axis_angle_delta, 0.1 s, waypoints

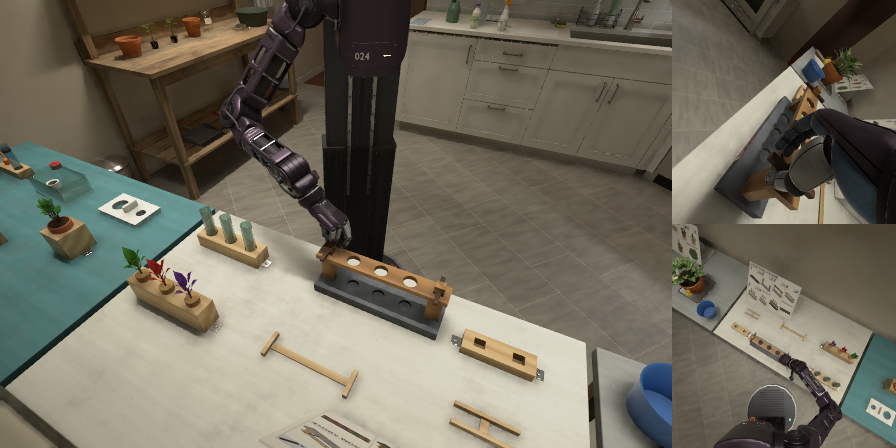R 416 -121 130, 10 0 -99, 50 87 5, 25, tips 12 21 104, 19 59 105, 5 58 105, -8 34 50, -18 33 45. Base. Camera 1035 -156 724, -75 5 -66, 7 100 0

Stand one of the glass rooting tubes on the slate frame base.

position: 0.0 0.0 1.5; rotation: 0.85 -0.11 -0.51 0.7; gripper: 3.0; thumb: 0.0 -0.4 0.0; index: 0.0 0.4 0.0; middle: 0.0 0.4 0.0; ring: 0.0 0.0 0.5; little: 0.0 0.0 0.1
base: 0.0 0.0 0.0
